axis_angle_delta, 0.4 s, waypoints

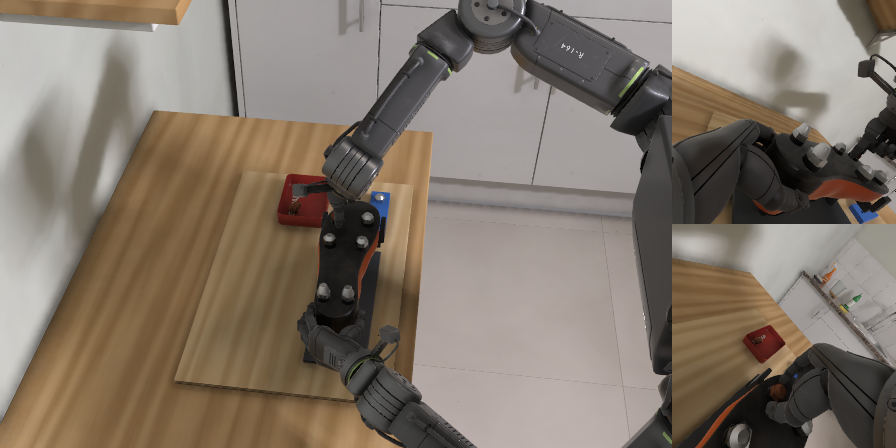R 556 -236 150, 0 1 -100, 22 -98 -1, 15, tips 13 20 105, 13 59 105, 6 37 62, -8 34 55, -18 33 50. L 533 -58 107, -1 -97 -26, -100 1 0, 59, tips 13 -4 105, 17 -77 106, 3 -76 105, -10 -74 102, -23 -73 92. Base. Camera 408 817 1118, 10 -72 -68, -99 -14 0

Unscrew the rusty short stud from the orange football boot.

right position: 0.0 0.0 0.1; rotation: -0.08 0.00 -1.00 4.8; gripper: 1.5; thumb: 0.1 0.0 0.0; index: 0.0 0.0 0.0; middle: 0.0 0.0 0.0; ring: 0.0 0.0 0.0; little: 0.0 0.0 -0.1
left position: 0.0 -0.1 0.0; gripper: 4.4; thumb: 0.1 -3.1 -0.5; index: 0.0 1.5 0.0; middle: 0.0 0.9 -0.1; ring: 0.1 0.5 -0.1; little: 0.0 -0.1 -0.1
base: 0.0 0.0 0.0
